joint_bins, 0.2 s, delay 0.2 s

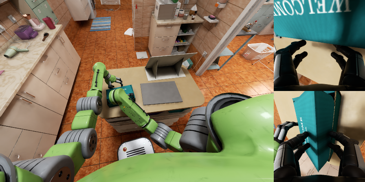R joints -39 -22 56 81 126 111 -2, 483 22 968, 50 0 -87, -87 -1 -50, 51, tips 19 -35 147, 18 32 146, -18 32 146, -18 -36 147. L joints -7 33 33 25 54 -107 -49, 639 38 913, -1 -34 -94, 1 94 -34, 70, tips 18 43 147, 18 -43 146, -18 -42 147, -18 43 147. Torso joints 775. Base. Head -14 57. Camera 101 -17 1609, 53 -13 -84, -24 -97 0

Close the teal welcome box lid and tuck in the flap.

128 129 121 127 133 120 135 84 128 132 127 128 124 127 128 122 127 128 134 127 128 130 126 127 128 129 127 141 128 128 127 128 128 128 128 128 128 128 128 128 128 128 128 128 128 128
